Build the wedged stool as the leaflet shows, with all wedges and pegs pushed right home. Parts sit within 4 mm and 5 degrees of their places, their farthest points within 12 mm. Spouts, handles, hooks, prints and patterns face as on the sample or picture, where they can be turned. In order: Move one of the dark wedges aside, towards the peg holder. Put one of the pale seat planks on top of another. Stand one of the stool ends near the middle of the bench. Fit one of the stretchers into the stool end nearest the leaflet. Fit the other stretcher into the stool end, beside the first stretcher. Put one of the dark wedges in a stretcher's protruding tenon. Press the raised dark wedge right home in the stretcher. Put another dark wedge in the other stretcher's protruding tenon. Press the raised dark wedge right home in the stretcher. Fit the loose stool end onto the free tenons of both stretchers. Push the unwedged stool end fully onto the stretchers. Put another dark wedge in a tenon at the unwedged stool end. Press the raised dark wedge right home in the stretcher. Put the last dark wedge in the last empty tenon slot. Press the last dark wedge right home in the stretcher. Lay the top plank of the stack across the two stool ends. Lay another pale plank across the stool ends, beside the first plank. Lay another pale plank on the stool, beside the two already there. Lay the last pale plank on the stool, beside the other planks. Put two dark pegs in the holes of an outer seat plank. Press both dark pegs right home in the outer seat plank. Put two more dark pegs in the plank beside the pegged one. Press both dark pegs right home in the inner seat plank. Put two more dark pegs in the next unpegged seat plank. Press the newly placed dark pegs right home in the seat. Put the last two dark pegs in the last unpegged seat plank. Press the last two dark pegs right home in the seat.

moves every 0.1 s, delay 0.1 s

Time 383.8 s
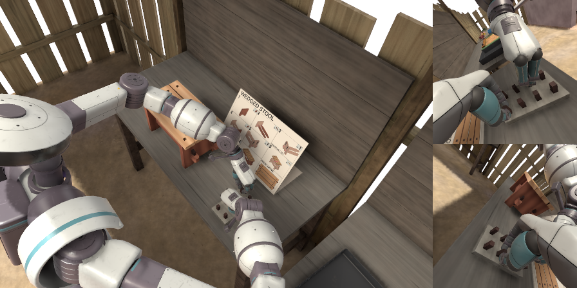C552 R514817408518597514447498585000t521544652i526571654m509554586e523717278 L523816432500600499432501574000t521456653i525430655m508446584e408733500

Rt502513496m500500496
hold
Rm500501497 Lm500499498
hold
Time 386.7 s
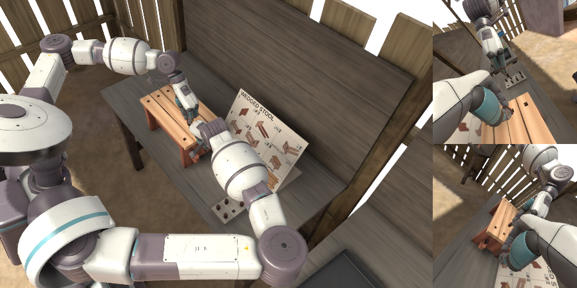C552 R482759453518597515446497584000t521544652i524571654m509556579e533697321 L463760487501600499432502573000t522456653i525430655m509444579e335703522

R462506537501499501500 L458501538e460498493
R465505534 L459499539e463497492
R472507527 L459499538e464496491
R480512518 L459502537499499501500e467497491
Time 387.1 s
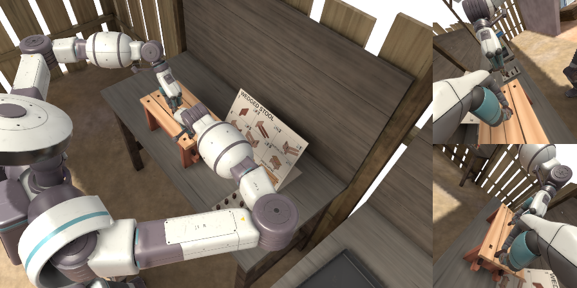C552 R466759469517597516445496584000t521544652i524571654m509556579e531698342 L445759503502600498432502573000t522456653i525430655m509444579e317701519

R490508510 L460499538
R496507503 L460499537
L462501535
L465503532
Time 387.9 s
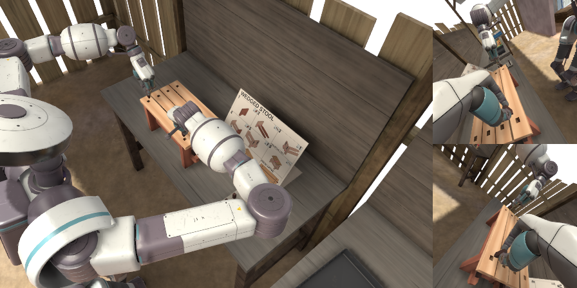C552 R460764474517597516445495584000t521544652i524571654m509556579e529702350 L415762530502600497431503572000t522456653i525430655m509444579e296700512

L500504501
R500500500
hold
hold
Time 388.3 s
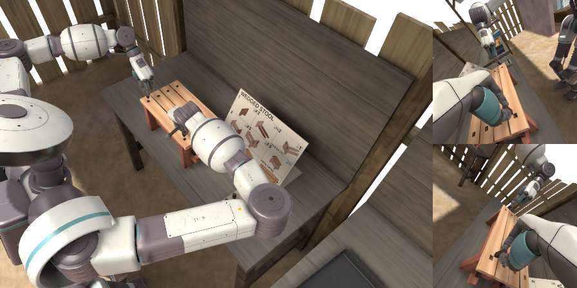C552 R461764474517597516445495584000t521544652i524571654m509556579e529702350 L414764532501600497431503572000t522456653i525430655m509444579e296700511

R500502500 L500502500
R501504500500501500500 L501504500500502501500
R501508500500502500500 L501507499501503502500
R501510501500502500500 L502510499501504503500
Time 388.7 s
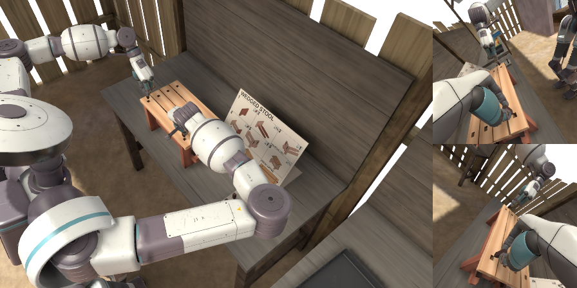C552 R461765474517597516446495584000t521544652i524571654m509556579e529703350 L414765532500600498432502574000t522456653i525430655m509444579e297701512

R501512501500502500500 L501512500
R501512501 L500512501500502502500
R500512500 L500511500e503499501
R499511500t502510497i502490497 L500511499t503487496i501512496
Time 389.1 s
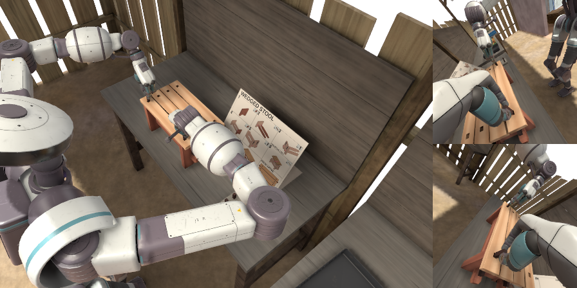C552 R461770474517597516448496585000t521544652i524571654m509556579e529706350 L414770532497600498435499576000t522456653i525430655m509444579e300702513

R500510500t501504499i501496499 L500508500t501496499i500504499
R500509499t500499500i500501500 L500507500500500500500t500501500i501500500
Li501500500
R500501500t500499500 Lt500501500i500500499
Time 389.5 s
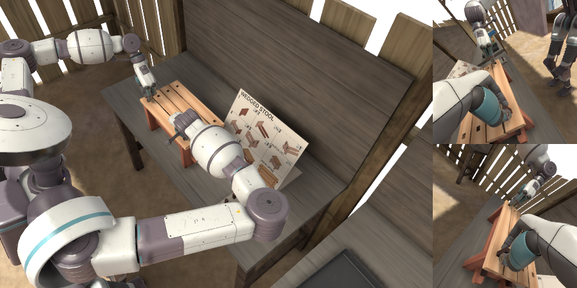C552 R461774474517597516448496585001t521543653i524573655m509556579e528708350 L414773531497600499435499576001t522458653i525428655m509444579e300702513

Rt501499500i500500499 Li500499500
R500499500t500497500i499503500 Lt500503500i499497500
R500499500t501494500i499507500m500499503 L500499500t500507500i499492500m500501504
R500499500i499507500m500499504 L500499500m500500507
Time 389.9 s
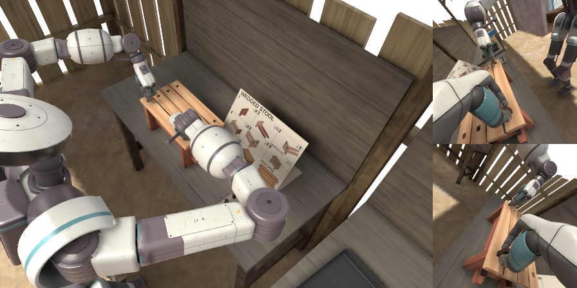C552 R461773474517597516448496585004t521541653i524575654m509556579e529708350 L414773532497600499435499576005t522460653i524426655m509444579e300702513

R500499500m500499509 L500499500t500503500i499495500m500503507
R500498500m500500506 L500498500m499501508
R500494500t500499501m500501505 L500494500m499500503
R500489499m500500503 L499489500m500500503
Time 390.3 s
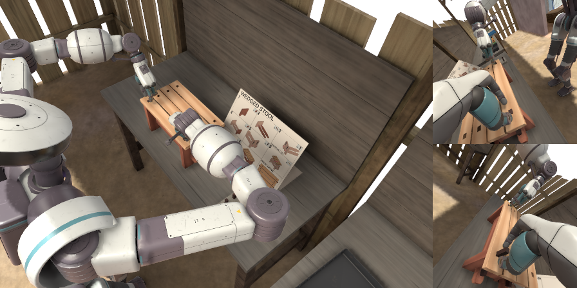C552 R461773474517597516448496585011t522536653i523581654m509555588e529708350 L414772532497600499435499576011t522465653i523420655m509447589e300702513

R501482498500500501500m500500503e502487497 L497483502499499499500m500500503
R502479495501499501500m500500503e503486492 L495480504498498497500
R506484490503498502500e505493481 L491486509496497494500m500499502
R507495486505496503500m500500502e506503473 L488495513494496492500
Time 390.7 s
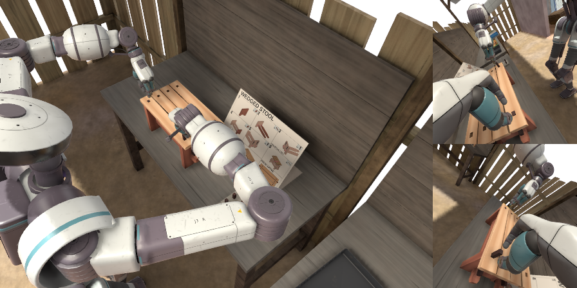C552 R462765473516597517447494585012t521536654i523581654m509555591e529704348 L413765533500600497434503575011t522465653i523419655m509446592e298700512

R507505487505496503500 L489506511494497493500
R506511492 L494511507496498496500
R503516497 L497517504
R501519500i500499501 L500519502
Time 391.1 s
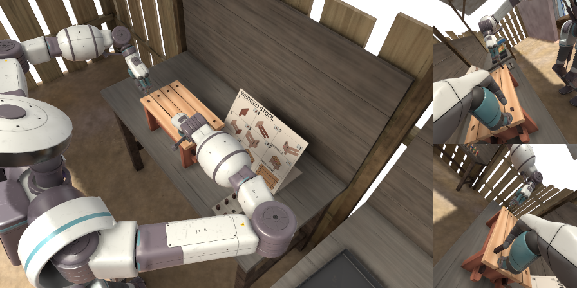C552 R464767468512596524444487582012t521536654i523581654m509555593e531706339 L409767536509599490431514571012t522465653i523420655m509446592e294701510

R500525501497500499500 L501521500502500502500
R501527502495501497500 L502519500503500503500
R501526503494502496500 L503518499505500504500
R500525503492502495500 L502518499506500505500
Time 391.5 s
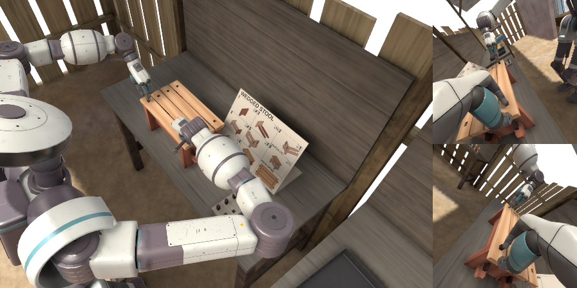C552 R464774469514597521444490583012t521536654i523580655m509555593e531710340 L410775536506600492431510572011t522465653i523420655m509446592e295702511

R500521503493502495500 L501518499505500505500
R501522502494501497500 L500521501504500504500
L499522503i499495502
hold
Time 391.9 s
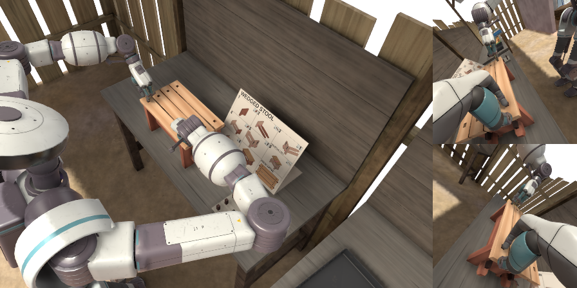C552 R463776469518597517446495584011t521536654i523579654m509555593e529710345 L411776535503600498431503572009t522465653i524425653m509446592e297702511

R503522502494501498500i500501501 Li499491503
Li498490503
Ri500501501 Li498489504
Rt500502500i500500501 L498521505t500498500i499491503
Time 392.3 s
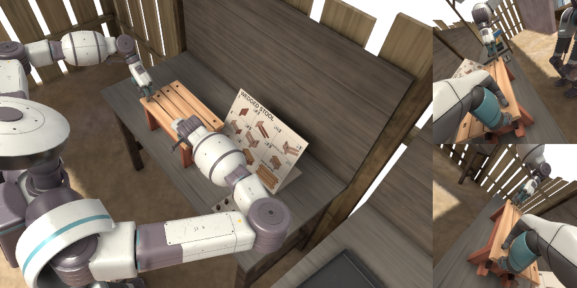C552 R463776469518597517446495584011t521536654i523579654m509555593e530710345 L411776535503600497430504572009t522465653i524425653m509446593e296702511

R502518502t500504499i500499500e499497508 L498517504t500497500i499494502
R502513501t501509498i501494499m500500497 L499512503t500492498i500501500m500500498
R501504501t499500500i500500501m500499500 L499502502t501487496i501507498m500501496
R502495498t499497501i500500501 L501491499t499502500i499496502m500500501
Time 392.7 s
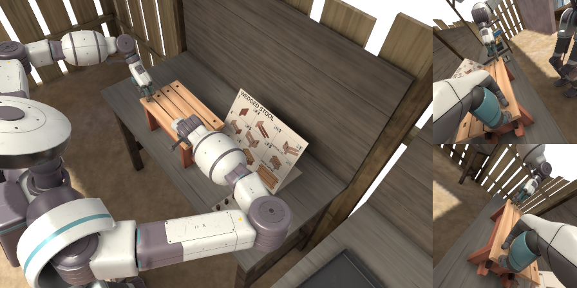C552 R463775469518597516446496584005t522541652i523579654m509555591e530709345 L411775535502600497430504572005t522460653i524424653m509446591e296702511

R505489492m500500502 L508481491i499495502
R509487484t500498500 L517475482i499494502e507493503
R514497473 L525483472t500503501i500499500e511494505
R520511466500500500500 L531493465
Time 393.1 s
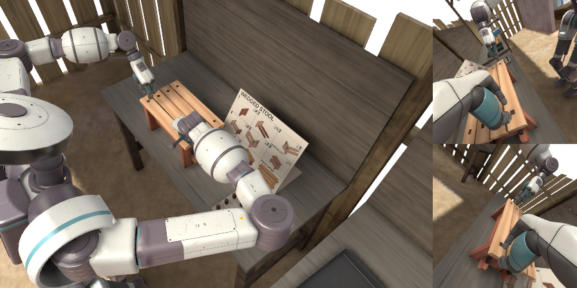C552 R466771464520597513446500584009t521537653i523579655m509554593e531705342 L415768531501600499431501572009t521462653i523421655m509446593e296701512

R524522463e504506455 L536501462
R526524462e502505452 L538502462
R525525461e500506451 L538502461499501500500
R524526459e498507451 L537502459
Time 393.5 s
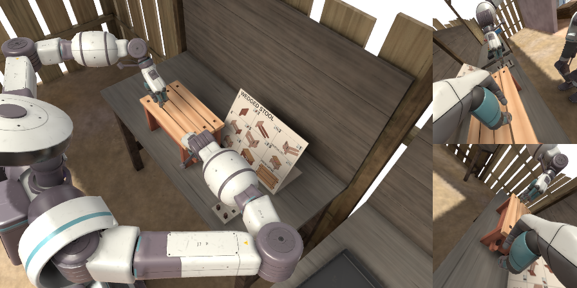C552 R477779448520597514446499584009t521537653i523579655m509554593e533706324 L430767514500600500431501572009t521463653i523421655m509446593e304701515

R524525459e496506451 L537502459
R525525459e494505452 L537502460
R525525460e492503454 L538501460
R525527460500501501500e490502455 L537502460
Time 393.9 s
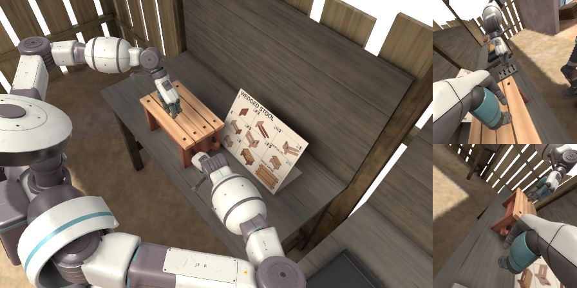C552 R487789431520597514446499584009t521537653i523579655m509554593e531709303 L446767497500600499431501573009t521463653i523421655m509446593e317703519

R525525460 L537502460500501500500
R524525459 L537503460
R523525461 L537504460e542504504
R522525465 L536505461e543502503
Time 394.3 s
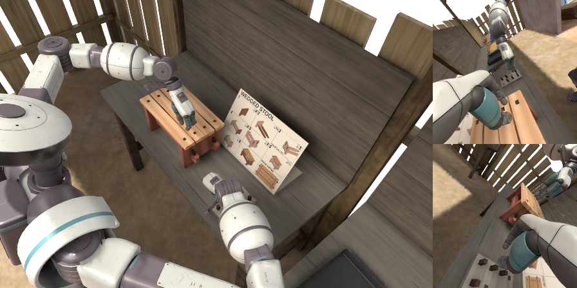C552 R498799413519597514447498585009t521537653i523579655m509554593e526709283 L462767480500600499432500573009t521463653i523421655m509446593e335705522

R518523472 L536510463e543505501
R512520480 L535516464e543509498
R507513489 L533522465e542511496
R503510495 L532527466e541514494
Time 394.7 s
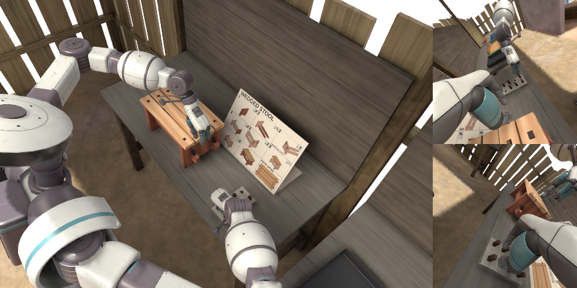C552 R505808403519597514447498585009t521537653i523579655m509554593e522710272 L478771464499600499432500573009t521463653i523421655m509446593e354707522

L531531467500501499500e541516492
L532530467e541515490
L532531466e541517488
L532531466e541518486
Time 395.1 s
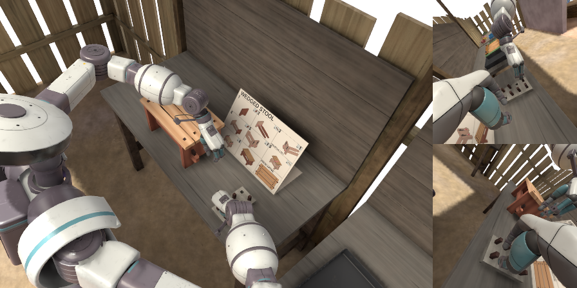C552 R505809402519597514447499585009t521537653i523579655m509554593e522710272 L491784450500600499433500574009t521463653i523421655m509446593e373713519

L532530467e540518484
L531530467500500499500e539518482
L530530468e537518481
L528530471e534518480
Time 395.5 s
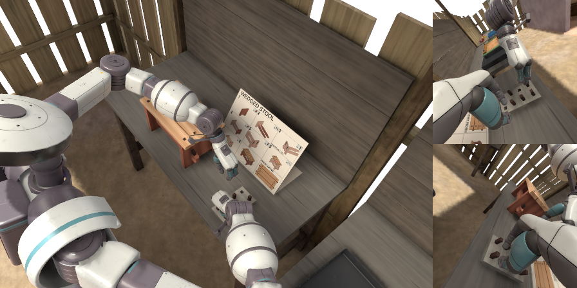C552 R505809402519597513447499585009t521537653i523579655m509554593e522711272 L505796435500600499433500574009t521463653i523421655m509446593e391720512

L523527477e527517482
L517523483e519514486
L509517491500500499500e510510491
L504511496
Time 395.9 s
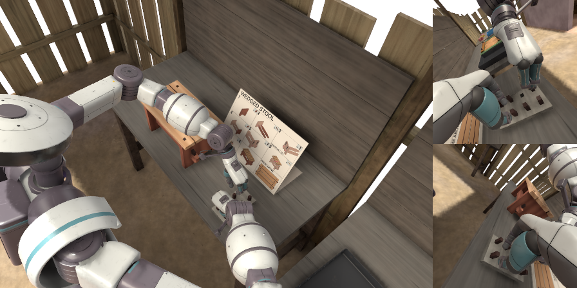C552 R505809402519597513447499585009t521537653i523579655m509554593e522711272 L514807425500600499433500574009t521463653i523421655m509446593e403727505

hold
hold
hold
hold
R500503500 L500503500
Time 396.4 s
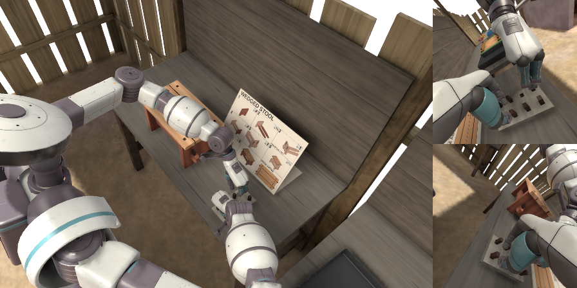C552 R505809402519597513447499585009t521537653i523579655m509554593e522711272 L515808425500600499433501574009t521463653i523421655m509446593e404728504

R500505500 L499506500
R499509500 L499510500
R499511499 L499513500500501500500
R499513499501499501500 L499514499
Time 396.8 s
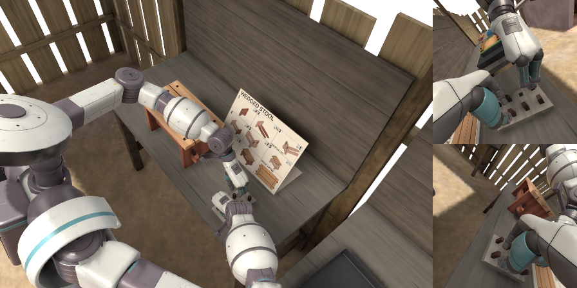C552 R505811402519597514447499585009t521537653i523579655m509554593e522711272 L515810425500600499433501574009t521463653i523421655m509446593e404730503

R499512500 L499514499
R500510500 L499511499
R500507500 L499507500
hold
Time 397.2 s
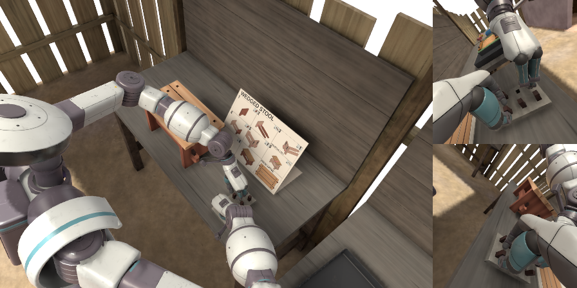C552 R505816402518597514446498584009t521537653i523579655m509554593e522714273 L514816425500600499433501575009t521463653i523421655m509446593e404733502

L500501500
Rt500502500i500496500 Lt500497500i500501500
Rt500505500i501493500 Lt500494500i500504500
Ri501493500 Lt500494500i500504500
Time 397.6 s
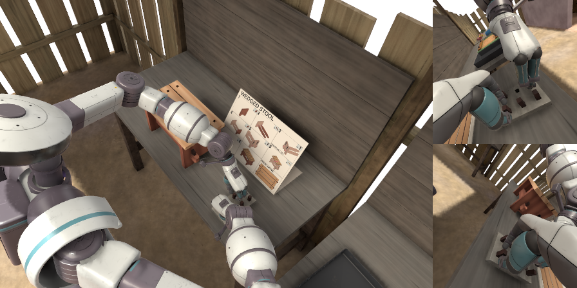C552 R505817402518597515446498584009t521537653i523578655m509554593e522714274 L514817425500600499433501575009t521462653i523421655m509446593e404733502

Rt500504500i501493499 Lt500495500i500505500
Rt500504500i501493500 Lt500495500i500505500
Rt500502499i500496499 Lt500495500i501505500
Rt501508497i501491496m500500497 Lt500497499i500503499
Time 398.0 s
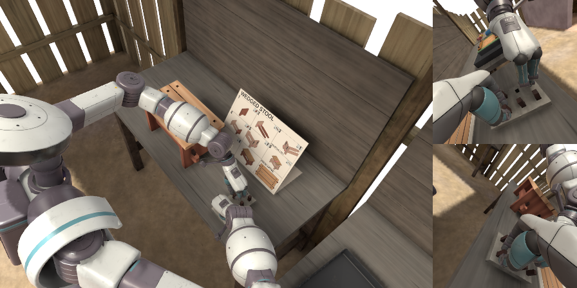C552 R505817402518597515446498584001t521542653i524571656m509554593e522714274 L514817425500600499433501575000t521456654i524426655m509446593e404733502

Rt502514495i503486494m500499496 Lt501491497i501509497m500500497
Rt502516495i503484494m500499496 Lt502485494i503515494m500501496
Rm500500496 Lt502484494i503515494m500501496
Rm500500496 Lt502483494i503516494m500500496
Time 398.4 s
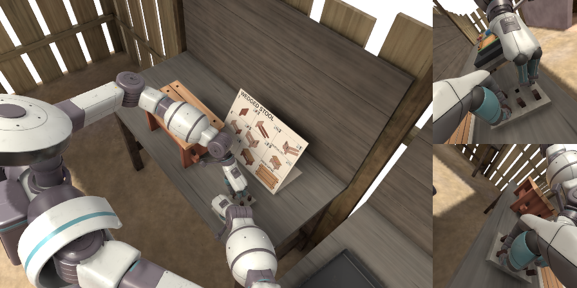C552 R505817402518597515446498584000t521543652i525570655m509554590e522714274 L514817425500600499433501575000t521455653i524428655m509446590e404733502

Rm500500496 Lt502484495m500500496
Rm500500496 Lm500500496
Li502516495m500500496
Rm500500496
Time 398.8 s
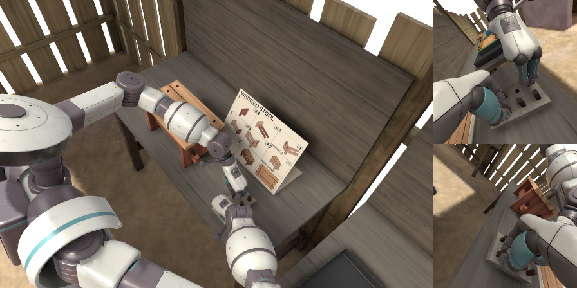C552 R505817402518597515446498584000t521543653i525569655m509554584e522714274 L514817425500600499433501575000t521454653i525428654m509446585e404733502

Lm500500496
L500498500
Rm500501498 L500494500
L500488501m500499498e501490503
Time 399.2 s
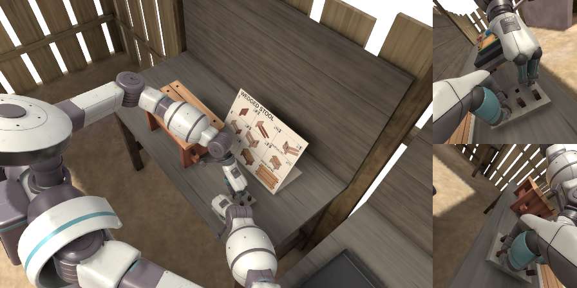C552 R505817402518597515446498584000t521543653i525569655m509554580e522714274 L514816425500600499433501575000t521455653i524428655m509446581e404733502

L499482502
R500498499 L496474506
R499495499 L491469512
R500488501499500500500e502491500 L487464522500499500500
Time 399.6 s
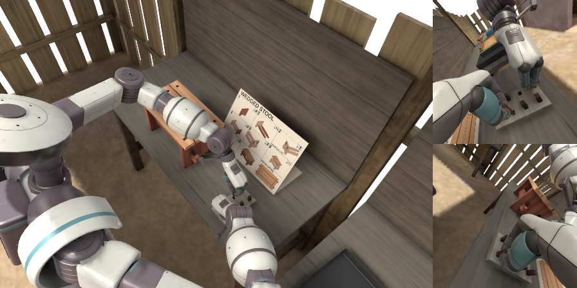C552 R505817402518597515446498584000t521543653i525569655m509555579e522714273 L513809426501600499434501575000t521455653i524428655m509445579e403729504

R499482502 L482463528
R498474508 L479463534e470476519
R497469515 L478463536e468476518
R495464525500499500500 L478463537500499501500e466479517
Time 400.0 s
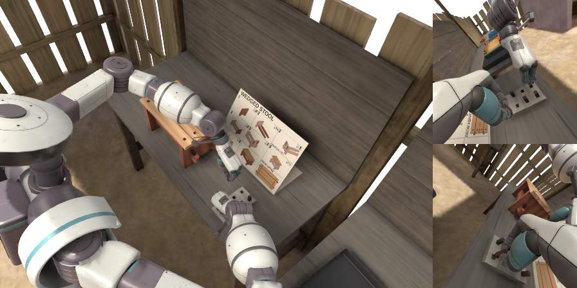C552 R504809403518597514446498584000t521543653i525569655m509555579e523710273 L506793437501600499433501574000t521455653i524428655m509445579e392720512

R493465533t503515495m500501499 L477466537e465483515
R492464540 L478465538499499501500e465483513
R491464543 L478464539e465482512
R490465543500500501500 L477464538e466484510
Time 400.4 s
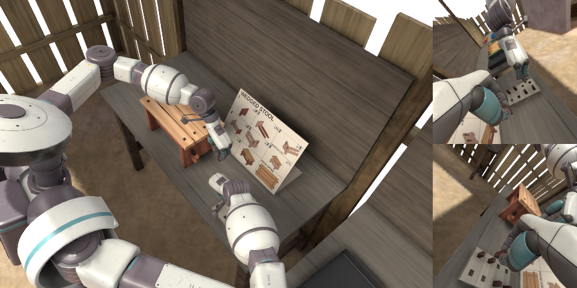C552 R502794416518597514445498584000t521543652i525570655m509556578e527706283 L497778453501600499432501573000t521455653i524428655m509445579e377712518

R491464543501500501500 L477465537e467485508
R492463543 L477467538500499500500e466486507
R490466542 L474475538t504484495m500499500e464489506
R489468544501499500500 L470483540e462494504
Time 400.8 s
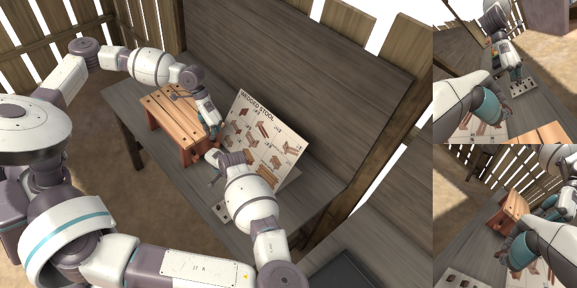C552 R498779435517597515445497584000t521543652i525570655m509556578e531701300 L487763469501600499431502573000t521455653i524428655m509445579e362705522

R487469544 L467488542e461495502
R482476544 L464497542e460498501
R476483544 L463501542e460500500
R472488545501500500500 L463501542e461499498
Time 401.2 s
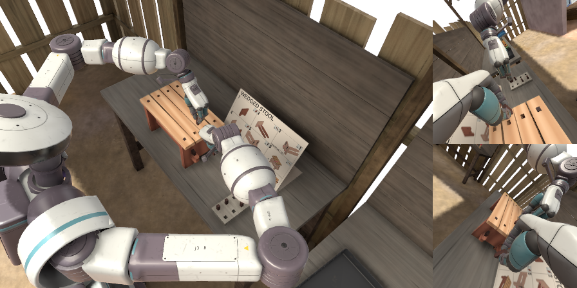C552 R492766454517597515445496583000t521543652i525570655m509556578e533696319 L473758486502600499431502572000t522455653i524428655m509444579e345703523

R470491546 L463501542e463498497
R469494544 L463501542499499500500e466498496
R471499539 L463503542e467499495
R478500531t504515496 L463500543e470498494
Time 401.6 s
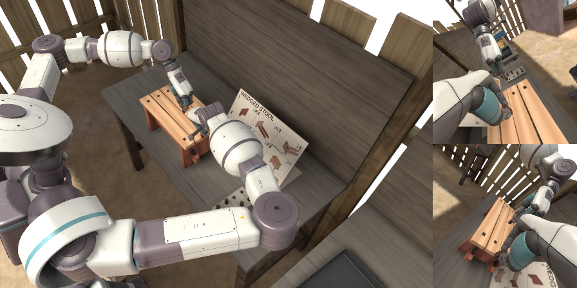C552 R479762473516597515445496583000t521543652i525570655m509556578e531694342 L457759504502600498431503572000t522455653i524428655m509444579e329703521

R484505522 L463501542e473497494
R492508511 L463502541
R497507504 L464502540
L465502539
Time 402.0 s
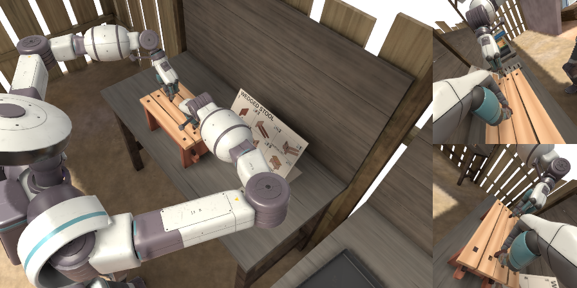C552 R471764483517597515445496583000t522543653i525570655m509556578e528695354 L441759522502600497431503572000t522455653i524428655m509444579e316702519

L468503536
L474507529
L482509521
L490508512
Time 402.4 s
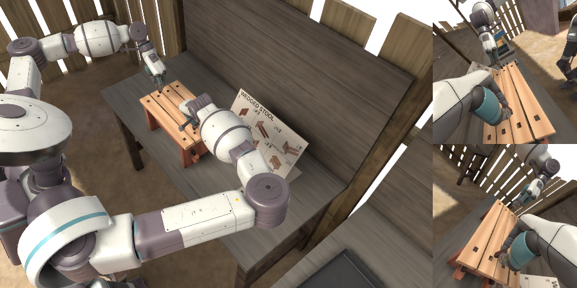C552 R471764483517597516445496583000t522543653i525570655m509556578e528695354 L427761537502600497431504572000t522455653i524428655m509444579e309702516

L496506505e499497500
L500504501
hold
L500500499
